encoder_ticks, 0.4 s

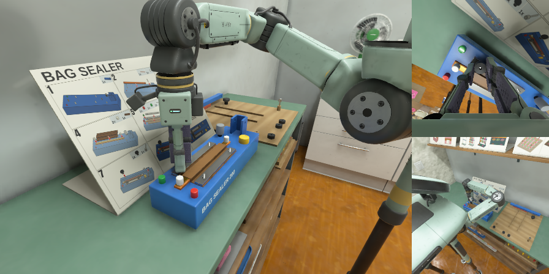R joints 39 109 -78 125 -68 89 54, 554 173 90, 0 -1 -100, 57 -82 1, 22. Torso joints 608. Base. Camera 323 460 323, 46 -77 -45, -86 -51 0
2487,3288,1165,3474,1278,3063,2664,22,608,0,0,2048

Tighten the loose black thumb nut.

2483,3293,1160,3465,1286,3059,3276,17,607,0,0,2048
